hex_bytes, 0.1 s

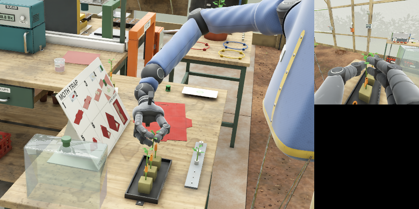R 34 722 1297, 14 18 -97, -99 1 -14, 0, tips 0 -12 176, 15 9 178, -15 11 178. Base. Camera 879, 3 42 91, 100 -7 0

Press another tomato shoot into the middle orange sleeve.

7FA806801800800800FFF800800800800800800800800800800800800
